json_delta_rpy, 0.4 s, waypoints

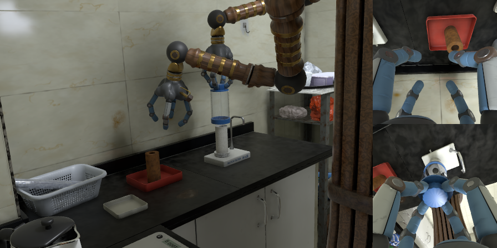R 671 -18 365, 1 0 -100, -86 -52 -1, 44, tips 0 -31 178, 32 0 178, 0 32 178, -31 0 178. L 632 278 258, 33 2 -94, -71 66 -23, 82, tips 0 51 179, 50 0 179, 0 -50 179, -50 0 179. Camera -608 978 551, 83 -52 -22, -55 -84 -6

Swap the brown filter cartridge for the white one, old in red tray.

{"right": {"position": {"x": 0.8, "y": -0.2, "z": -85.4}, "rotation": {"roll": 0.0, "pitch": 0.2, "yaw": 0.0}, "grip": 0.15, "thumb": {"thumb_x": 0.0, "thumb_y": 18.8, "thumb_z": -9.2}, "index": {"index_x": -33.0, "index_y": 3.1, "index_z": -18.5}, "middle": {"middle_x": 1.0, "middle_y": -30.0, "middle_z": -16.0}, "ring": {"ring_x": 30.0, "ring_y": 0.8, "ring_z": -16.1}}, "left": {"position": {"x": -0.1, "y": -0.5, "z": 0.3}, "thumb": {"thumb_x": 0.0, "thumb_y": 0.1, "thumb_z": 0.0}, "index": {"index_x": -0.2, "index_y": 0.0, "index_z": 0.0}, "middle": {"middle_x": 0.0, "middle_y": 0.3, "middle_z": 0.2}, "ring": {"ring_x": 0.2, "ring_y": 0.0, "ring_z": 0.2}}}
